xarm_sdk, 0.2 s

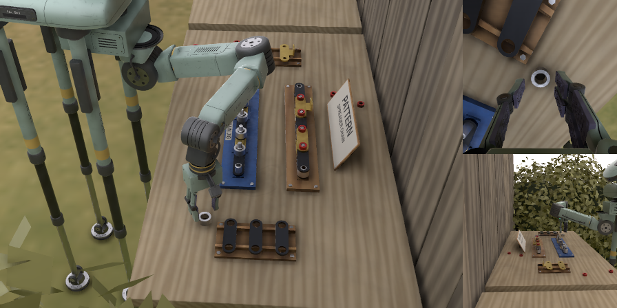R 506 -403 53, 0 0 -100, -78 -62 0, 47. Base. Camera 777 -1319 1125, -16 71 -68, 98 21 -1
arm.set_servo_cartesian([506.2, -403.1, 52.5, 179.8, 0.0, -51.6])
arm.set_gripper_position(334)
base.move(0.0, 0.0, 0.0)

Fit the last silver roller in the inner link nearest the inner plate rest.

arm.set_servo_cartesian([506.4, -404.1, 45.5, 179.7, 0.0, -51.6])
base.move(0.0, -0.1, 0.0)
